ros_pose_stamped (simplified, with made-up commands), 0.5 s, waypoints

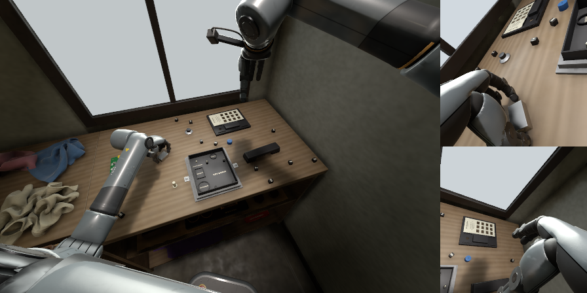R 606 36 380, 0 0 -100, 100 0 0, 96, tips 17 -13 122, 29 106 123, 6 107 125, -18 107 121. L 565 379 19, 1 -1 -100, -98 20 -1, 36, tips 17 -10 124, 27 -82 125, 6 -44 75, -13 -40 67. Base. Head 11 48. Camera 128 16 641, 65 13 -75, 20 -98 0
right_pose: {position: {x: 0.6058, y: 0.0362, z: 0.3801}, orientation: {x: -0.707, y: -0.707, z: 0.000, w: 0.000}}
right_gripper: {position: 0.0960}
right_thumb: {thumb_x: 0.0168, thumb_y: -0.0127, thumb_z: 0.1219}
right_index: {index_x: 0.0291, index_y: 0.1060, index_z: 0.1235}
right_middle: {middle_x: 0.0056, middle_y: 0.1070, middle_z: 0.1246}
right_ring: {ring_x: -0.0180, ring_y: 0.1068, ring_z: 0.1211}
left_pose: {position: {x: 0.5653, y: 0.3791, z: 0.0194}, orientation: {x: -0.633, y: 0.774, z: -0.004, w: 0.000}}
left_gripper: {position: 0.0360}
left_thumb: {thumb_x: 0.0169, thumb_y: -0.0104, thumb_z: 0.1235}
left_index: {index_x: 0.0267, index_y: -0.0819, index_z: 0.1246}
left_middle: {middle_x: 0.0056, middle_y: -0.0440, middle_z: 0.0749}
left_ring: {ring_x: -0.0131, ring_y: -0.0401, ring_z: 0.0672}
base: {forward: 0.0000, left: 0.0000, turn_left: 0.000}
head: {pan: 0.200, tilt: 0.843}

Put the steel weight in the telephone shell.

right_pose: {position: {x: 0.6053, y: 0.0361, z: 0.3804}, orientation: {x: -0.707, y: -0.707, z: 0.000, w: 0.000}}
left_pose: {position: {x: 0.5653, y: 0.3784, z: 0.0186}, orientation: {x: -0.633, y: 0.774, z: -0.004, w: 0.002}}
left_gripper: {position: 0.0282}
left_thumb: {thumb_x: 0.0169, thumb_y: -0.0154, thumb_z: 0.1235}
left_index: {index_x: 0.0267, index_y: -0.0769, index_z: 0.1246}
left_middle: {middle_x: 0.0056, middle_y: -0.0444, middle_z: 0.0748}
left_ring: {ring_x: -0.0131, ring_y: -0.0396, ring_z: 0.0668}
